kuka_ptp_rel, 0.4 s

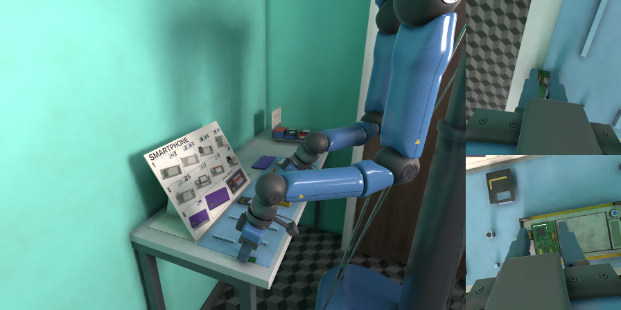R joints -54 -1 96 -28 -77 60, 405 59 834, 54 -3 -84, -7 -100 0, 45. L joints 32 -6 99 10 -76 -31, 423 387 798, 33 1 -94, 4 -100 1, 17. Torso joints 731. Base. Camera 210 917 1309, 37 -85 -36, -92 -38 -5

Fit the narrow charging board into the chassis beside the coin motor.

R: PTP_REL {A1 6.33, A2 -5.37, A3 8.57, A4 4.03, A5 -1.29, A6 -7.61}
L: PTP_REL {A1 -2.96, A2 -2.08, A3 9.07, A4 -1.12, A5 -6.32, A6 4.07}
L: GRIP(12.9)
